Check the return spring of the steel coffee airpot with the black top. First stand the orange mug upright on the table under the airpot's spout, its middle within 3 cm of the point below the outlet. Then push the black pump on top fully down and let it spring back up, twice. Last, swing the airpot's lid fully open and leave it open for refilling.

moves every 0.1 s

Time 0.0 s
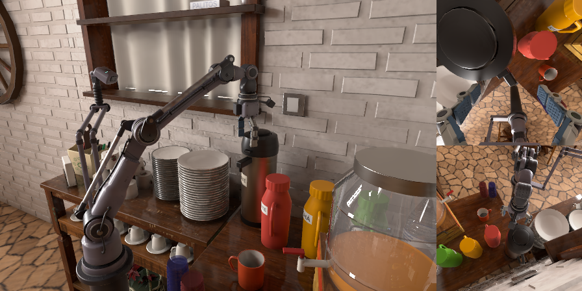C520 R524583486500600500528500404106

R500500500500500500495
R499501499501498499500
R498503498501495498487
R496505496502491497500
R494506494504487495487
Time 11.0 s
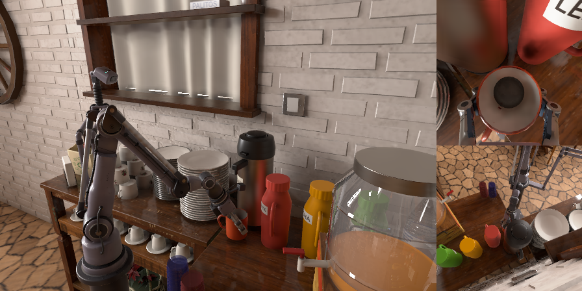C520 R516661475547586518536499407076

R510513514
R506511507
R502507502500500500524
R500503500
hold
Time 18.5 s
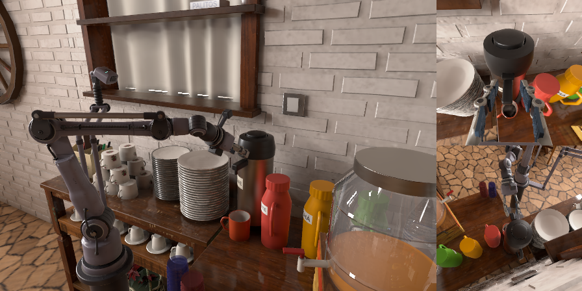C520 R515589478553557563577500436044

R501500501
R504502506
R507505511
R508506513
R507506512500501500500
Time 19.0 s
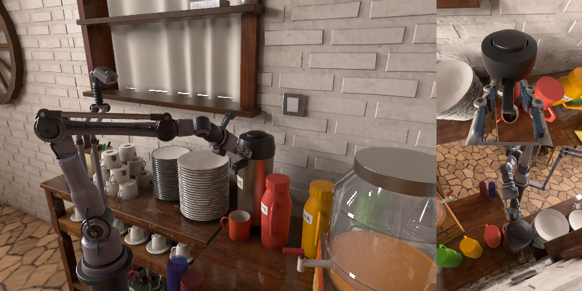C520 R518591482553557562576500436044

R504504508
hold
hold
R500500500500500500481
hold
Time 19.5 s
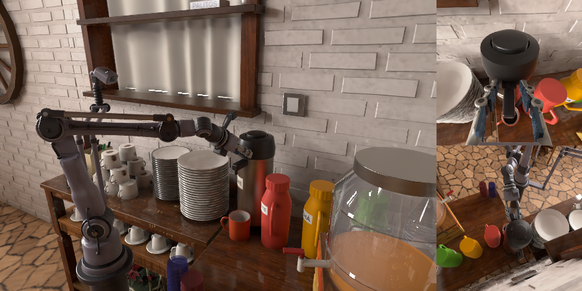C520 R519592484553557562576500435035

R500499500
hold
hold
hold
R501492501
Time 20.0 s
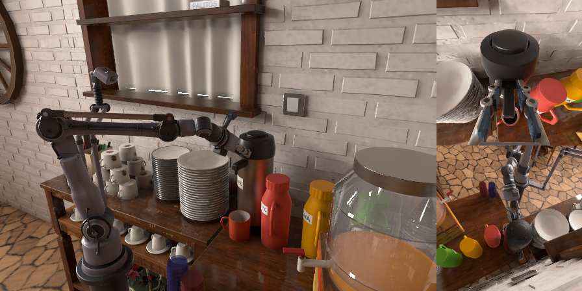C520 R519592484553557562576500435030

R502483502
R504474505
R507469509
R510466513
R513465517
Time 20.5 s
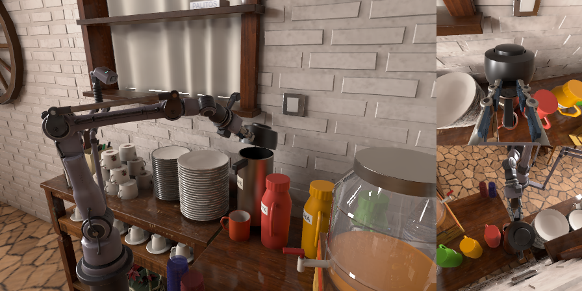C520 R522578487553558562576499435030

R517467522
R519470525
R522474528
R524478531
R525484533
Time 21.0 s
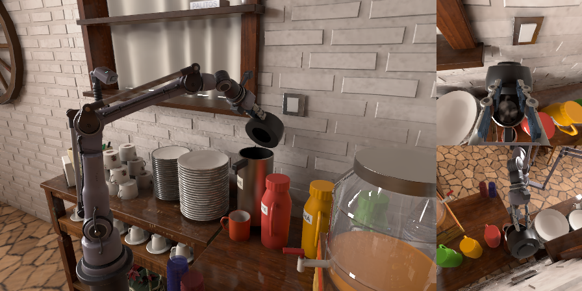C520 R535561502554558561576499435030

R525490533
R523496531
R522500530
R520504527
R518506525
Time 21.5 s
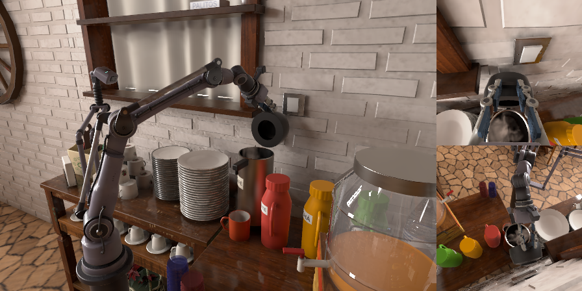C520 R547559516554557562576499435030

R515507520
R511507515501500501505
R508506510
R505505507
hold
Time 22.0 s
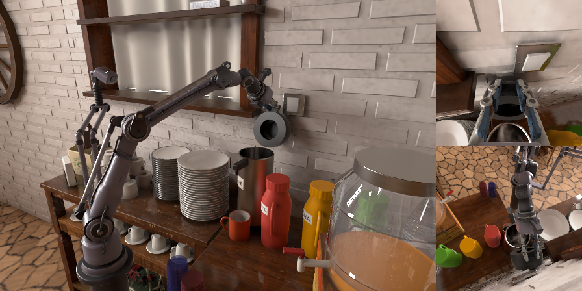C520 R553562524554557562576499435030

R500502501
hold
hold
hold
hold
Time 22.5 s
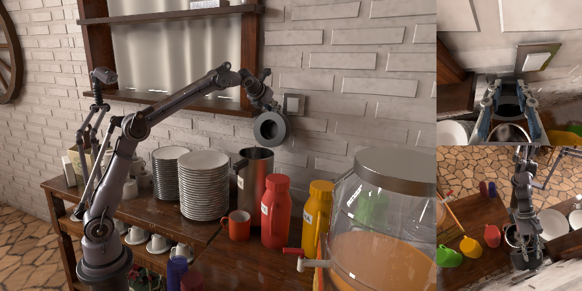C520 R553562524554557562576499435030

R500500500500500500500
hold
hold
hold
hold
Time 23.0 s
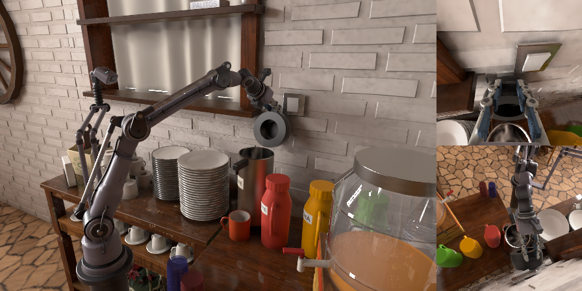C520 R553562524554557562576499435030

hold
hold
hold
R500500500500500500523
hold
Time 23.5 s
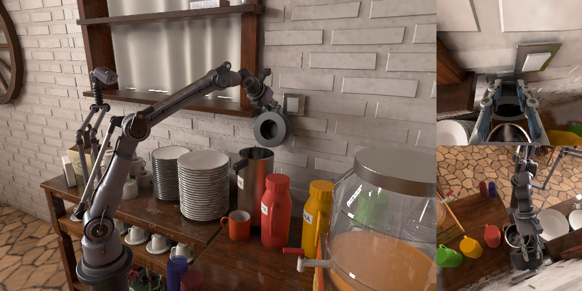C520 R553562524554557562576499435036

hold
hold
R499499498500500500509
R495495493
R490490487500500501519
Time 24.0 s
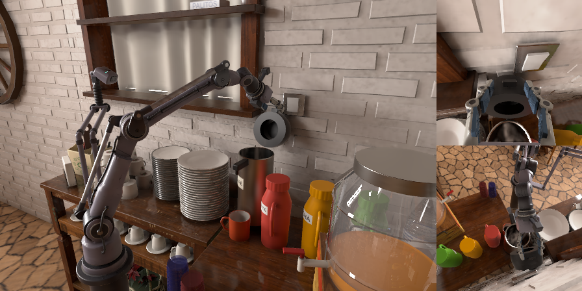C520 R552560522554557562576499435065

R484483480
R479478475500500500526
R478476473
R480477474500500500516
R484482481
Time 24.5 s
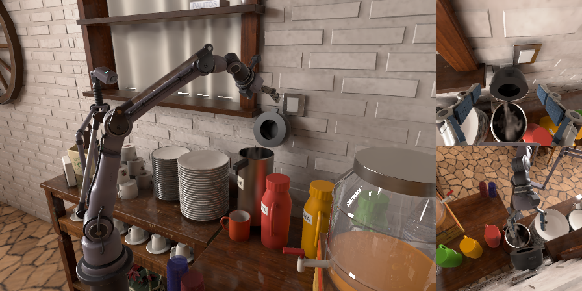C520 R542550510553558562576500435105

R489488487
R495495494
hold
R500500500
hold
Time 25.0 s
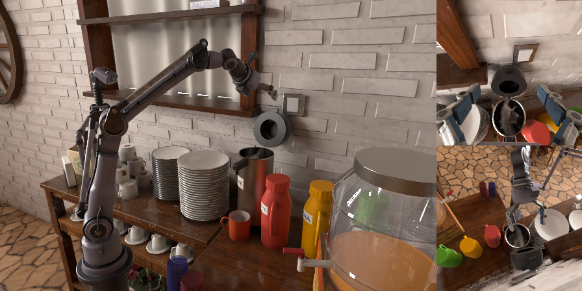C520 R539546506553558562576500435106

hold
hold
hold
hold
hold
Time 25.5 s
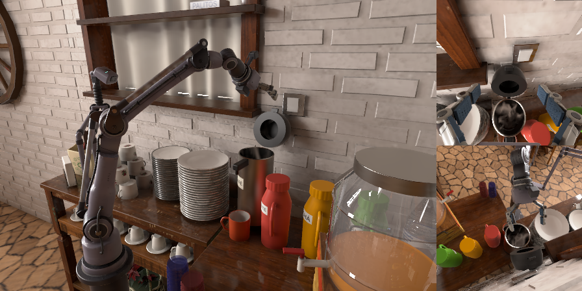C520 R539546506553558562576500435106

hold
hold
hold
hold
hold
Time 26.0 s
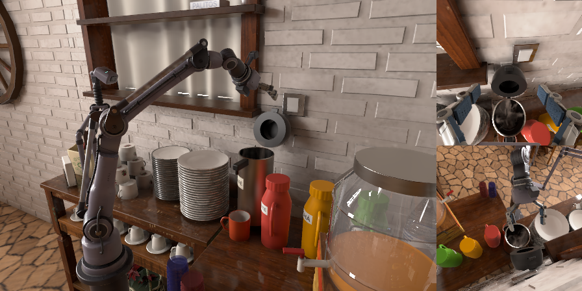C520 R539546507553558562576500435106

hold
hold
hold
hold
hold
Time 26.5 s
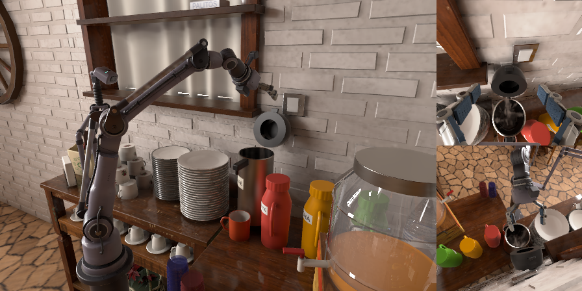C520 R539546507553558562576500435106

done
